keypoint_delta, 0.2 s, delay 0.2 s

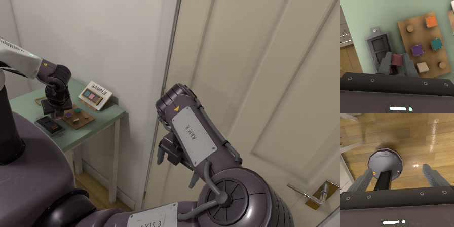R 113 565 450, 0 100 0, 79 0 -61, 110. L -388 744 837, -24 89 38, 84 0 54, 25. Base. Camera 1663, 10 61 78, 99 -17 0

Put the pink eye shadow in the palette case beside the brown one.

R501501499500499501500499501 L501523484429477503455477488 B500500500
